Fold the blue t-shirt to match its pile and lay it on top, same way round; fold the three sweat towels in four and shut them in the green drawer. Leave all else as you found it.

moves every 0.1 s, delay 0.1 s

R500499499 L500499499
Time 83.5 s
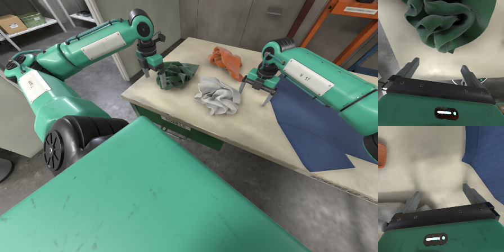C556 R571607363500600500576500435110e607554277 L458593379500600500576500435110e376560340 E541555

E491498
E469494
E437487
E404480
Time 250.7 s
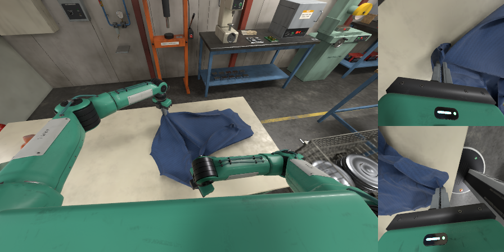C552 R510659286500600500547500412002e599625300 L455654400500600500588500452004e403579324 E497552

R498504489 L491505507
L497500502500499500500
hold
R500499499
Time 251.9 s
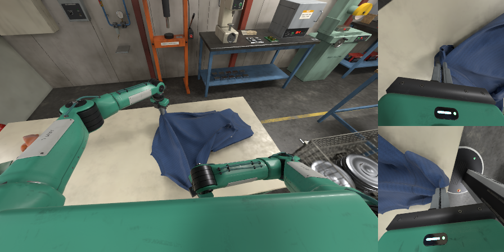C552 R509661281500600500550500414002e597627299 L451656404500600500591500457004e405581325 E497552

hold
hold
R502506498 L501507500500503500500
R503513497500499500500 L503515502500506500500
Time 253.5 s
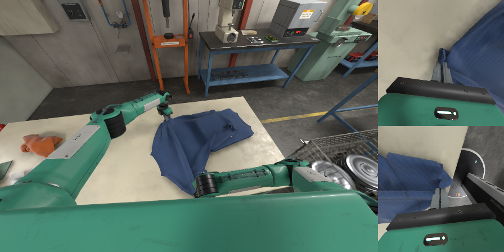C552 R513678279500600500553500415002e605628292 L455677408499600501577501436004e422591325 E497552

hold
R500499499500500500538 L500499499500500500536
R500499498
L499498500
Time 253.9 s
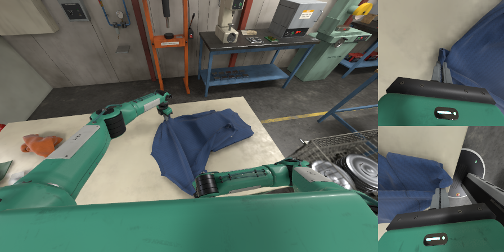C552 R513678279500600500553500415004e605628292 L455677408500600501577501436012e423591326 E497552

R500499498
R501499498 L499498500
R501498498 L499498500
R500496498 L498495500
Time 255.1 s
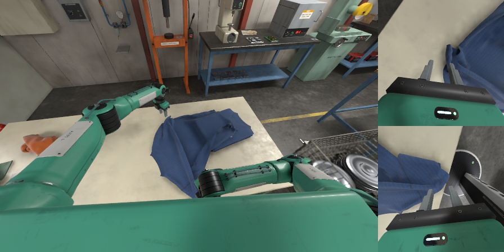C552 R516666279500600500557500418040e606624296 L449665411499600501578501438040e416585326 E497552

R527488519500484500500e532467505 L468487476500489499500
R528488518500484500500e532466502 L468487476500490500500
R529488519500483500500 L468487476499490500500
R528488519501483500500 L468487477499489500500
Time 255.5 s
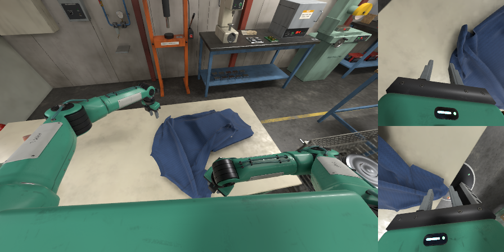C552 R528660287499600500575500434040e621610298 L435660400499600501587501451040e393581320 E497552

R528489519501484499500 L468488477500489500500
R528489518500484499500 L468488477500490500500
R528488519500484500500 L468488477499490499500
R528488519500484500500 L469488477499489499500e472491479
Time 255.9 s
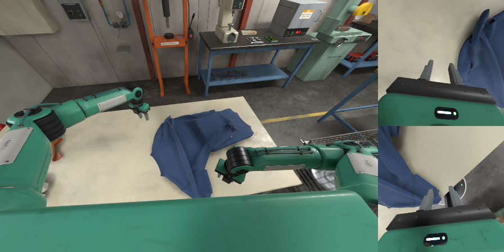C552 R541655296500600500590500456040e634596294 L421655390499600501594501466040e377578311 E497552

R528488518500483499500 L469488476500489500500
R528488518500483500500 L468487477500490500500
R526489517500485500500 L470489479500490500500
R516493511501491500500 L482493486
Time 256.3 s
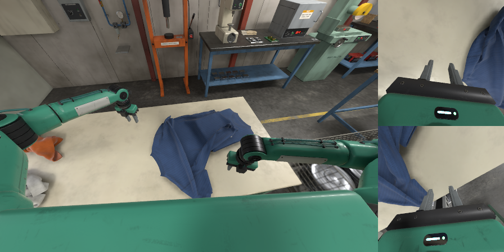C552 R553651305499600500598501480040e644583287 L407651381500600501598500482040e364574300 E497552

L495497495
L500499500499500500500
R500500499500500499500
hold
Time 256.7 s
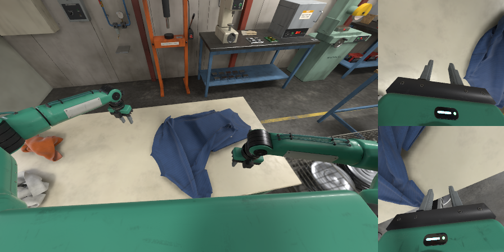C552 R557649308499600500599501488040e647580284 L402649377500600500599500487040e360573296 E497552

R500499498
hold
hold
B500504502
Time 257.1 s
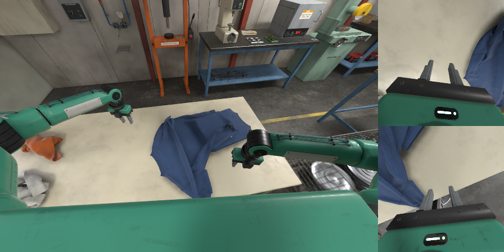C552 R557649308500600500599500488040e647580285 L402649377500600500599500487040e360573296 E497552

B499515506
B499529512
B498542517
B498552521
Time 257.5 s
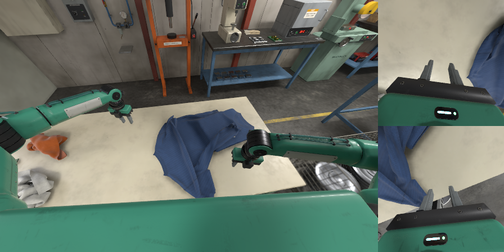C552 R556649308499600500599501488040e644580284 L401648377499600500599501487040e357573296 E497552

B497556522
B497555522
B498548520
B499539516
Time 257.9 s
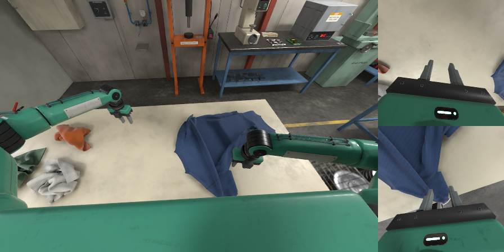C552 R558649308500600500599500488040e648580284 L403649377500600500599500487040e361573296 E497552

B499525511
B499510505
hold
hold
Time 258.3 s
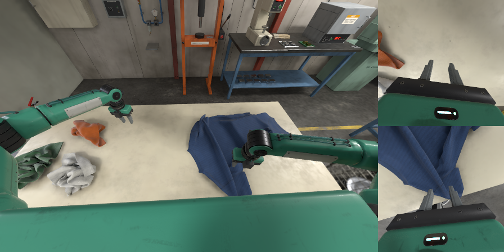C552 R559649308500600500599500488040e649580284 L404649377501600500599499487040e363573297 E497552

hold
hold
hold
hold
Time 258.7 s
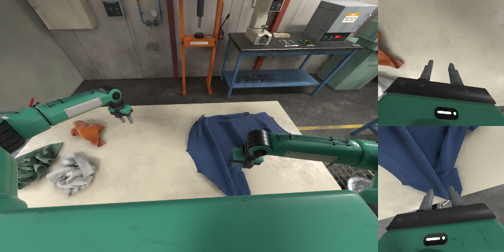C552 R557649308500600500599500488040e646580284 L402649377500600500599500487040e360573296 E497552

hold
hold
R501502499 L500501499
R500508499e499509501 L500508499e502510502
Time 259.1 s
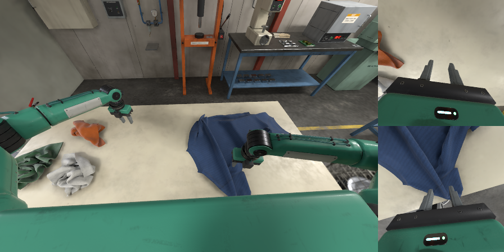C552 R557649308500600500599500488040e646580285 L402649377500600500599500487040e360573296 E497552

R499516499e499518501 L500516499e502518502
R500520499e499521501 L500520499e502521502
R500519500e500519501 L500518500e501520502
R500513499e500515501 L500512499e501516501
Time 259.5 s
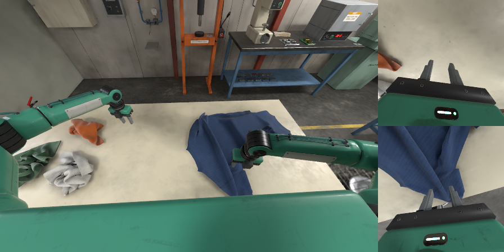C552 R557650308500600500599500488040e646581284 L402650377500600500599500487040e360575296 E497552

hold
hold
R500499499
hold
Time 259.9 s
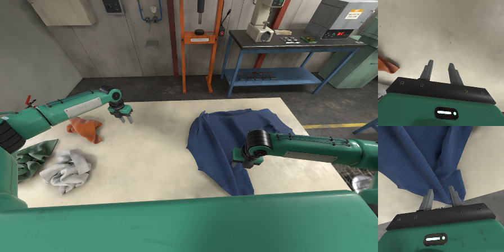C552 R557649308500600500599500488040e646580284 L402649377500600500599500487040e360573296 E497552

hold
R497502498500499503466 L519502501500499500475
R493504496500498506500 L538504502500498500500
R493506496501498507500 L545505502500498500500
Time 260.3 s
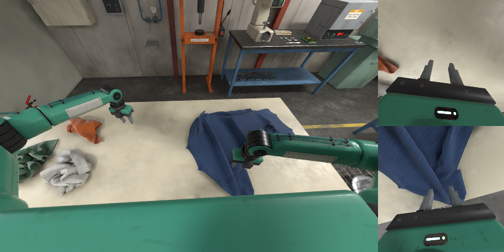C552 R556650307497600500599503489019e647580283 L408650378500600500599500488021e364575300 E497552

R493506496501498507500 L544505502500498500500e522507520
R492505495500498507500 L543505502500497500500e523505520
R491505496500497507500 L543505502500497500500e525506520
R491505496501498507500 L543505502500498500500e526507519
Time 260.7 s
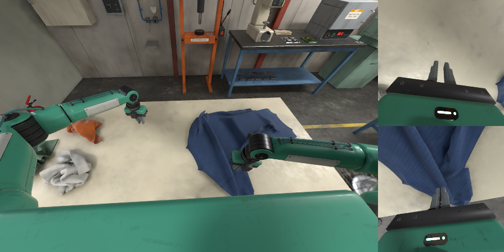C552 R553652306487599500599513491003e648581281 L425652379500600500600500491015e370577306 E497552

R492505496501498507500 L543505502500498500500e527507518
R492505495500498507500 L544505502500498499500e529507518
R492505496500498507500 L543505503500498499500
R491505496500498508500 L542505503501497500500
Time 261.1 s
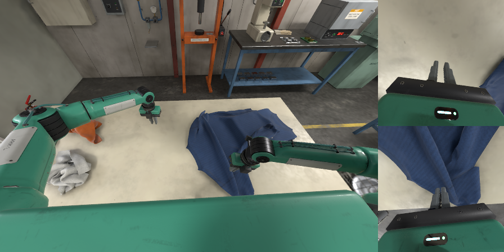C552 R549655305477597500597523495003e649581278 L444654381500600500600500495015e382579314 E497552

R491505496501497508500 L543505502501497500500
R492505496501497507500 L543505502500498500500
R492505495500498507500 L543504502500498500500e536505514
R491505495500498507500 L542504502500498500500e537504513
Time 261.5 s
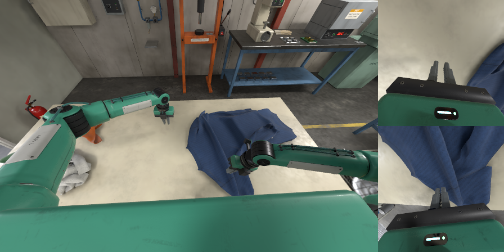C552 R546657303466594500594534499003e650581276 L463657383500600500600500498015e396583321 E497552

R491505496501498507500 L542504502500498500500e538505511
R491504496501498507500 L542505502500498499500e539506509
R492504496500498507500 L542505502501497499500
R492505495500498507500 L542505502
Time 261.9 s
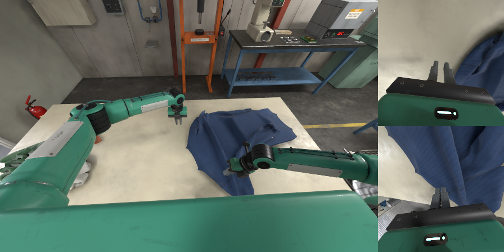C552 R542659302456590499590544502003e650582274 L482660384500600499600500502015e412585326 E497552

R491505495500498506500 L540506502500498500500
R493507497500499504500 L528507500
R494510497500499502500 L515510498
R494512497 L507512497
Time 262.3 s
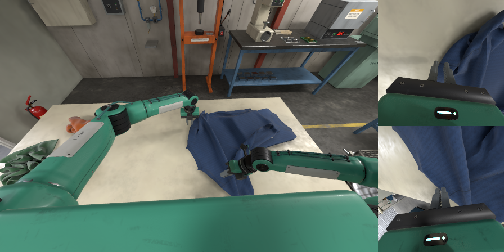C552 R539663300448585497585552504003e649584273 L499663385500600499600500505015e428588327 E497552

R495512498 L505512496
R496512499 L506513496
R496512498 L506513496
R496512498 L506512496
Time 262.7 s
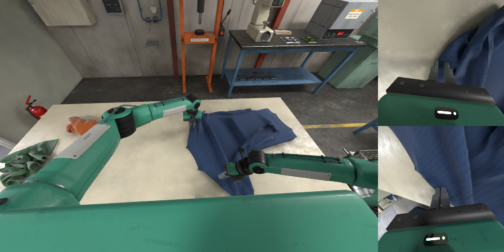C552 R537668300448585497585552504003e648587275 L502669384500600500600500505015e433591326 E497552

R496511498 L505511496e511504499
R497507499 L503506497
hold
hold
